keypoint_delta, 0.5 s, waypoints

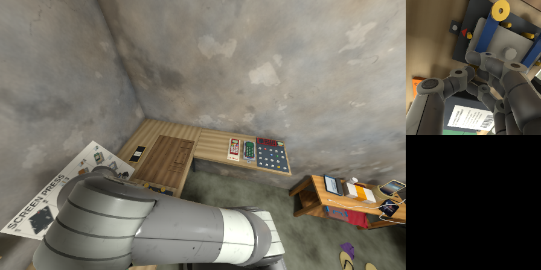R -351 752 211, 7 100 0, 99 -7 9, 1, tips 0 -9 174, 30 -4 173, 0 16 179, -30 -3 172. Base. Camera 831, 0 74 67, 100 0 0

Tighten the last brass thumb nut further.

R502502502506500500497500495t500519489i500500499m500483493r500500500 B500500500
